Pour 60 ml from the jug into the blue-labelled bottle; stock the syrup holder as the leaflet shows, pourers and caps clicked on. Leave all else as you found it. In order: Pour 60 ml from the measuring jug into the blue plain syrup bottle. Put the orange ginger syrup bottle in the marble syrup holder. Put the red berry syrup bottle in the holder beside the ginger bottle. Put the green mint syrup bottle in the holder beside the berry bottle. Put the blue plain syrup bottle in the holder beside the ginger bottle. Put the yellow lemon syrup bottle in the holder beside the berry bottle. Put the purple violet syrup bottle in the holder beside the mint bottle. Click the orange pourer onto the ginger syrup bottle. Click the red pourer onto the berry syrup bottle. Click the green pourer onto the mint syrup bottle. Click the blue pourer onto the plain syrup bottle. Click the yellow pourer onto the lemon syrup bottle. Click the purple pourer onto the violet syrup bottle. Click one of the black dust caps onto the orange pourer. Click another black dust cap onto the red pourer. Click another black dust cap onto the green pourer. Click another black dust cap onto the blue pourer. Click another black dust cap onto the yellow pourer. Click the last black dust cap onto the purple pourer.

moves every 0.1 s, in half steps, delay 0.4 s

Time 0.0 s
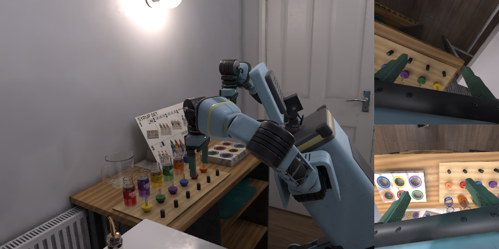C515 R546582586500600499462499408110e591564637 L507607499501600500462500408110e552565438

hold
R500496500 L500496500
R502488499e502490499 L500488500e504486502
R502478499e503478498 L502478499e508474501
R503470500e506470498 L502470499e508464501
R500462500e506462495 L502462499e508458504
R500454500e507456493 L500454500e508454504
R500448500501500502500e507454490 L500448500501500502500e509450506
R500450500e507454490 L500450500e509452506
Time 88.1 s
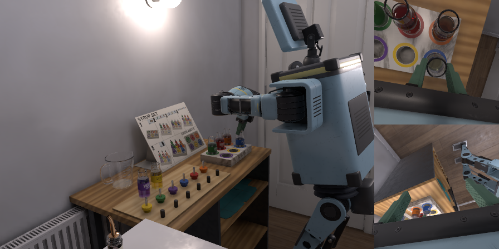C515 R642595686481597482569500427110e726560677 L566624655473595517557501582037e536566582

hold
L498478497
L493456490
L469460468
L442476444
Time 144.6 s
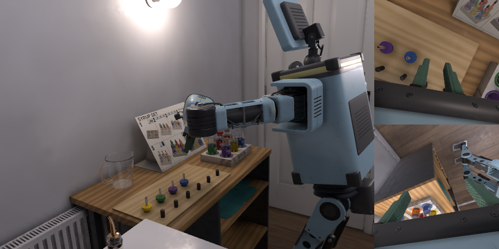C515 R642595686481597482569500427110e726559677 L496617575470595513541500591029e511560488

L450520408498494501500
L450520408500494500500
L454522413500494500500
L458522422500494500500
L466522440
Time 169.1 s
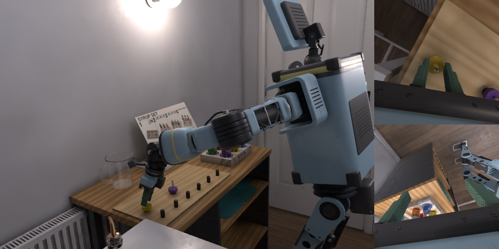C515 R642595686481597482569500427110e726559677 L456641507469595510529500596029e530560459

hold
hold
hold
hold
hold
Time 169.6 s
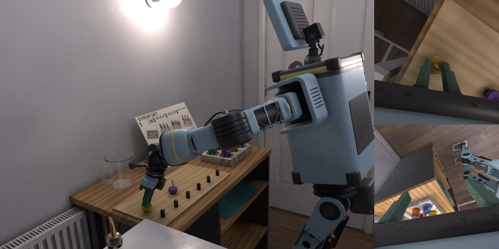C515 R642595686481597482569500427110e726559677 L456642507468594509529500596015e530560459

hold
L501472502
L506444508
L520426527500502500500
L538426549500504500500
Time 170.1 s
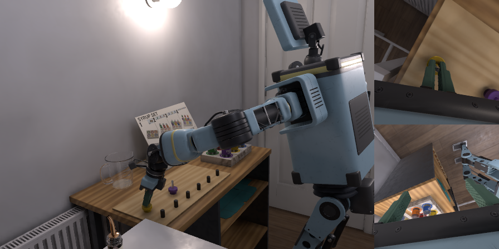C515 R642595686481597482569500427110e726559677 L457642507469594509529500596008e530560459

L551436567500504500500
L560454575499506498500
L563468583500506497500
L564476585502506499500
L566482588500506500500
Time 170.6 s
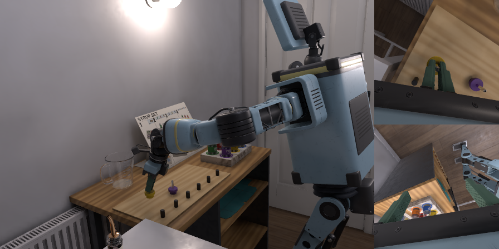C515 R642595685481597482569500427110e726559677 L460630511468594510530500595008e533557456

L565486586500506500500
L565488586502506499500
L567490585502506499500
L567488585500506500500e457508556
L566488588499506498500
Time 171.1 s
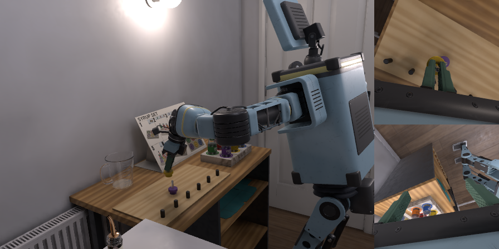C515 R642595686481597482569500427110e726559677 L478619535469594511535501594008e529558460

L565486586499506498500
L568488587502506499500
L565488586502506499500
L566488588500506500500
L568488587500506500500
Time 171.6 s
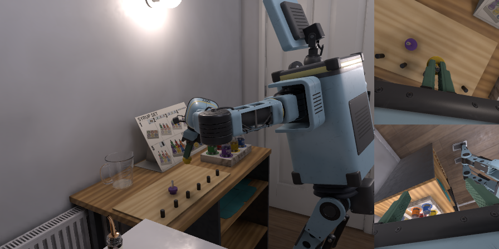C515 R642595686481597482569500427110e726559677 L496616558470594513540500592008e518561474

L568488587500506500500e476502609
L567488585499506498500e484498613
L565488586499506498500e492498615
L567490585502506499500
L568488587502508499500
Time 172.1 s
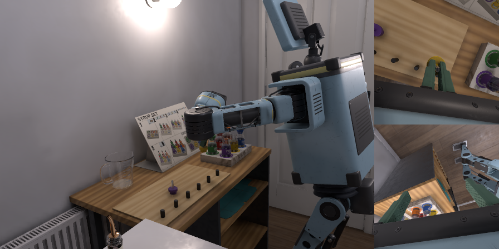C515 R642595686481597483569500427110e726559677 L515612581470594515545500589008e508565500

L567486585500508500500
L566486588500506500500
L565490586502506499500
L567494585502506499500
L564500582501506502500
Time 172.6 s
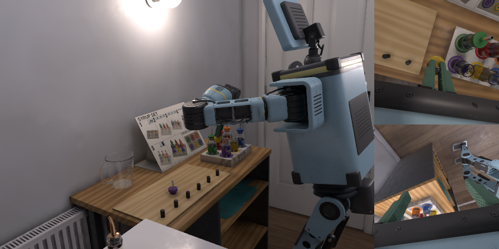C515 R642595686481597483569500427110e726559677 L533609605472595516550500586008e507564531

L558506576501506502500
L543516555
L525522531502502499500
L509516513
hold
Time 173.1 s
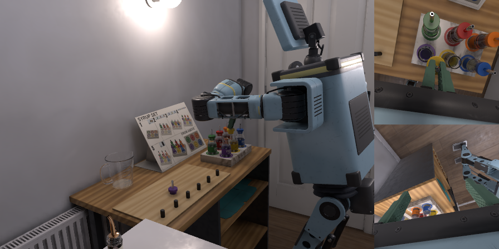C515 R642595686481597483569500427110e726559677 L551607628473595518555500583008e517564559

hold
hold
hold
L497502502
L494504505498500501500
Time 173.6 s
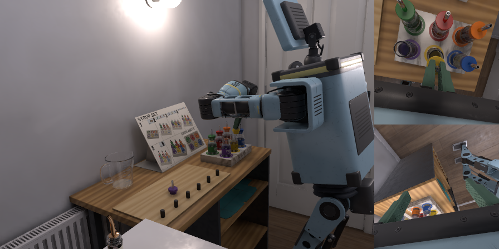C515 R642595686481597482569500427110e726559677 L558610636473594519557500582008e523565567

L491506504
L491506504
L490506507
L492506506
L495508504
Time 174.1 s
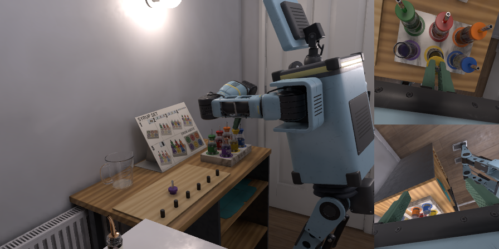C515 R642595686481597482569500427110e726559677 L557611636473594518557500582008e523565567

L498510501
L500510500
L500510500
L500512500
L500512500
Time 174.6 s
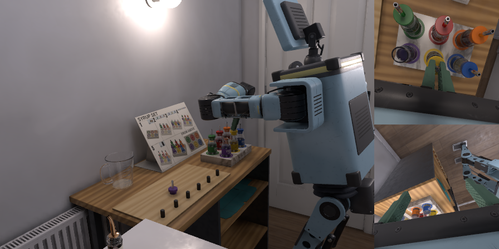C515 R642595686481597482569500427110e726559677 L555613638473594518557501582008e523566567

L500512500
L500510500
L502514499
L502518499
L502522499
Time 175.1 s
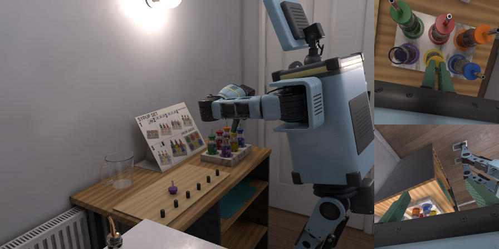C515 R642595686481597482569500427110e726559677 L555615638473594518557501582008e523568567

L498500501500500500500
L500500500499500498500
hold
hold
hold
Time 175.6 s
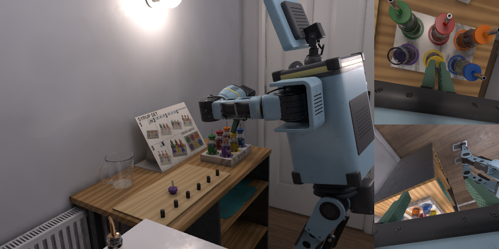C515 R643595685481597482569500427110e726559677 L555616638472594519557501582008e523568567

hold
L502500499499500498518
hold
L500500497499500498500
hold
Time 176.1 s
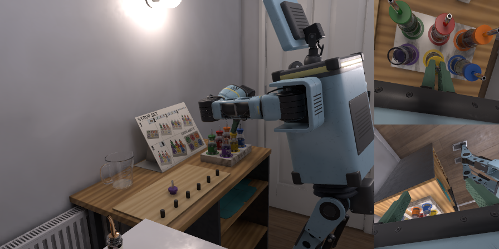C515 R642595686481597482569500427110e726559677 L555616638472594519557501582008e523568567

hold
hold
L500474500
L499446498
L489436485500500500503
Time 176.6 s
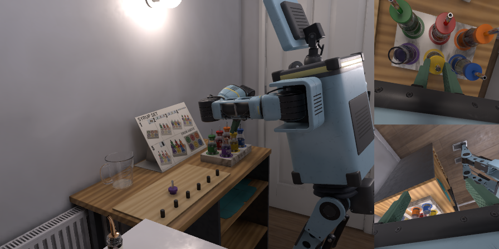C515 R642595686481597482569500427110e726559677 L555616638473594518557501582026e523568567

L475448466
L456476443
L441506426
L436520418
L436522415
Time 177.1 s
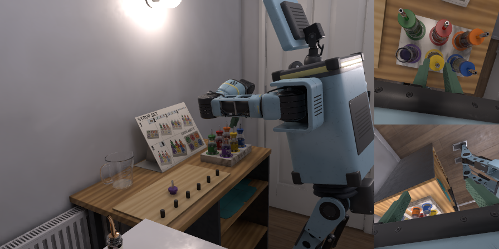C515 R643595686481597482569500427110e726559677 L554607636473594518557501582029e522564566

L438522414
L436524415
L436522415500500500500
L436522415
L436522415e501496386
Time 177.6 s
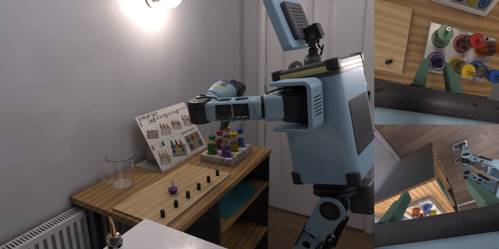C515 R642595686481597482569500427110e726559677 L539607617473594518557501582029e511565544

L436522415
L436522415
L433522415
L434522417
L436522415
